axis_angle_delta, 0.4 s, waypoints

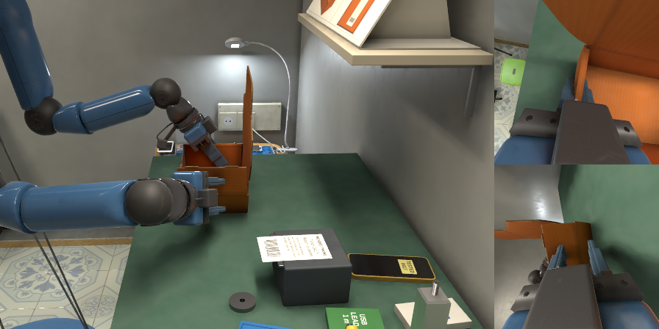R 567 -153 84, 48 80 -36, 0 -41 -91, 44. L 582 155 28, 59 0 -80, 0 -100 0, 14. Base. Camera 562 -1061 542, 7 92 -40, 100 -7 1

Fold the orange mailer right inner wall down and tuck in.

right position: 0.9 6.4 0.7; rotation: -1.00 0.01 0.00 5.0
left position: 0.2 -0.1 -1.0; rotation: 0.18 -0.98 0.01 1.8; gripper: 1.0
base: 0.0 0.0 0.0
